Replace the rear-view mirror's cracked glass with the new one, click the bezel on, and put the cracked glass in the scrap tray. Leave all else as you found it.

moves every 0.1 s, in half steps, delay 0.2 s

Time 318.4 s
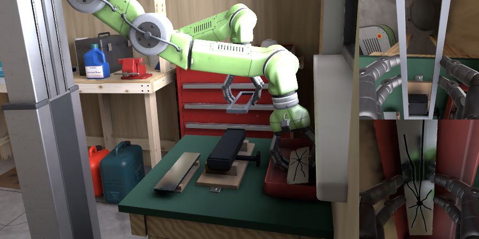C516 R568594458520598493408521533045t518469647i518530646m482531646r482470647e482510470 L546570533500600500595500467053t518536646i518467646m482467646r482536646e475520561

Rt500498500i500504500m500503500r500497500
Rt500498500m500504501
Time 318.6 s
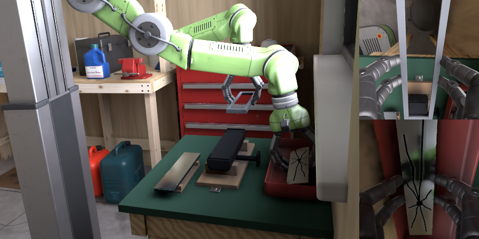C516 R568594458520598493408521533047t518468647i518531646m482531646r482469646e482510470 L546570533500600500595500467053t518536646i518467646m482467646r482536646e475520561

Ri500505501r500496500
Rm500504501r500495500
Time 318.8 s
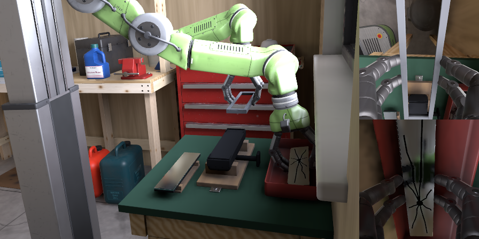C516 R568594458520598493408521533049t518467647i518532646m482532646r482470646e482510470 L546571533500600500595500467053t518536646i518467646m482467646r482536646e475520561

R496496500i500505501m500505501
R494486501m500505500r500494500
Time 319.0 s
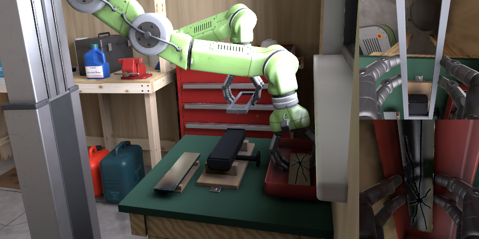C516 R568594458520598493408521533050t518467647i518532646m482532646r482469646e482510470 L546570533500600500595500467053t518536646i518467646m482467646r482536646e475520561

R490476503m500503500
R481466506i500499500m500499500r500499500
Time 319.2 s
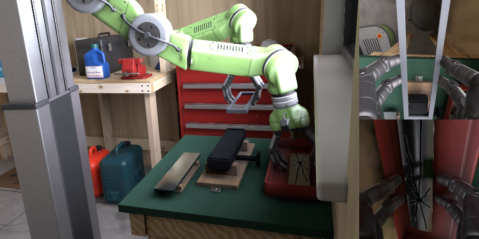C516 R567593458520598493408521533054t518467647i518536647m482536647r482466646e481510470 L546571533500600500595500467053t518536646i518467646m482467646r482536646e475520561

R465464508t500499500r500501500
R454464505500500502500
